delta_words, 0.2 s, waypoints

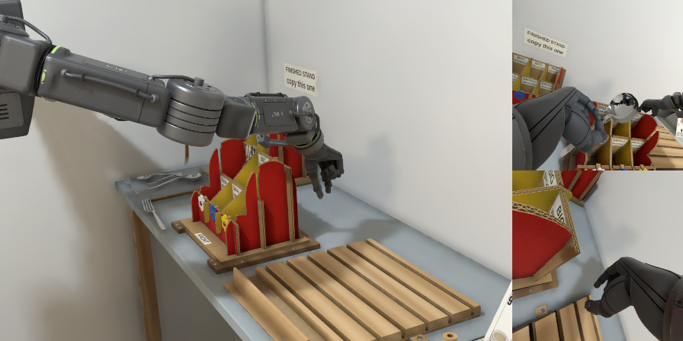R 112 489 1352, 13 98 -14, 51 6 86, 14, tips 13 21 105, 13 58 105, 5 36 62, -8 34 56, -18 33 50. L -184 392 1563, 55 44 -71, -80 3 -60, 0, tips 14 -32 90, 16 -44 91, 5 -37 57, -8 -35 50, -18 -33 45. Base. Camera 612, -2 31 95, 100 6 0

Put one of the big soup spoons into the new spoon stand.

R right 0 tipaway 0t500500500i500500500m500500500r500500500l500500499 L right 25 up 11 near 41 tipnear 4 ccw 11 tipright 2 open 1t501496498i500503498m500500500r500500500l501500501 B500500500
